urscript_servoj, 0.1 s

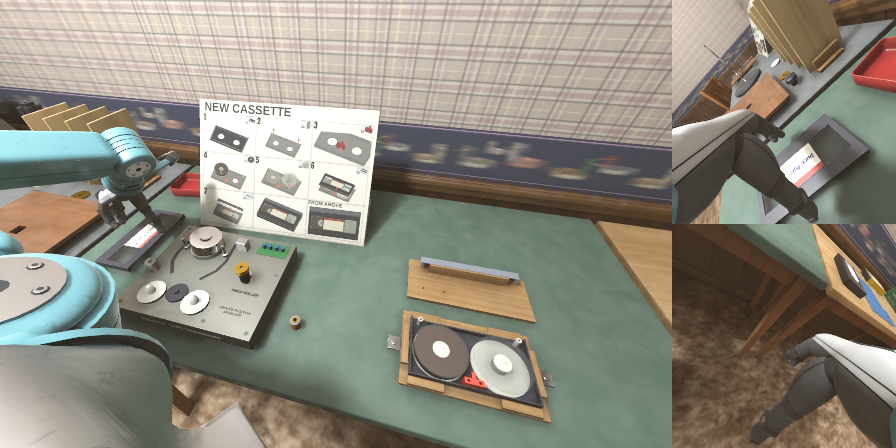R joints -34 40 29 144 40 -72 18, 302 -366 685, -21 0 -98, 98 0 -20, 96, tips 15 -12 123, 21 106 124, 4 106 125. L joints 86 117 -91 102 60 -81 114, 222 717 789, 1 -1 -100, 51 -86 2, 96, tips 15 12 123, 21 -102 125, 4 -106 126. Torso joints 150. Base. Head 44 41. Camera 202 59 1208, 54 52 -66, 70 -72 0
servoj([-0.5886, 0.7017, 0.5051, 2.5067, 0.6999, -1.2640, 0.3193]) # right
rq_move(0) # right
set_thumb([0.015, -0.012, 0.123]) # right
set_index([0.021, 0.106, 0.124]) # right
set_middle([0.004, 0.106, 0.125]) # right
servoj([1.4993, 2.0387, -1.5940, 1.7800, 1.0479, -1.4184, 1.9906]) # left
rq_move(0) # left
set_thumb([0.015, 0.012, 0.123]) # left
set_index([0.021, -0.102, 0.125]) # left
set_middle([0.004, -0.106, 0.126]) # left
set_torso([0.150])
set_base([0.000, 0.000, 0.0000])
set_head([0.7728, 0.7226])

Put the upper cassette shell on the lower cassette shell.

servoj([1.4945, 2.0313, -1.6245, 1.7723, 1.0402, -1.3885, 2.0077]) # left
set_thumb([0.016, 0.012, 0.123]) # left
set_index([0.021, -0.105, 0.124]) # left
set_middle([0.004, -0.105, 0.125]) # left
set_base([0.000, 0.000, 0.0001])
set_head([0.7710, 0.7231])
